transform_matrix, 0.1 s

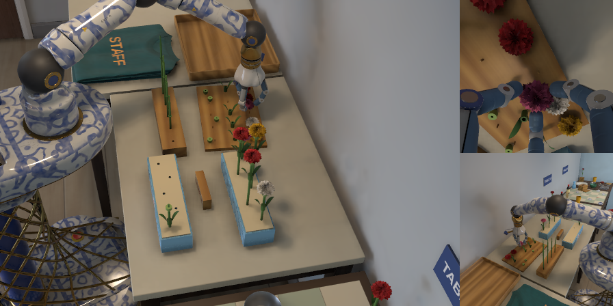R 627 -118 70, 1 0 -100, 9 -100 0, 37, tips 0 -27 146, 22 13 146, -23 13 146. Base. Camera -184 -1195 1225, 40 57 -72, 84 -54 4
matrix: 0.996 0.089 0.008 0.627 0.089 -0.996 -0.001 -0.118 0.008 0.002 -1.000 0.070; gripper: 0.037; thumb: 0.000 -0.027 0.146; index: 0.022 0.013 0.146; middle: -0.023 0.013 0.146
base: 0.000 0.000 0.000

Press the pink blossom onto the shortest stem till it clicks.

matrix: 0.996 0.088 0.004 0.590 0.088 -0.996 -0.001 -0.137 0.004 0.002 -1.000 0.099; gripper: 0.022; thumb: 0.000 -0.022 0.145; index: 0.017 0.010 0.144; middle: -0.017 0.011 0.144
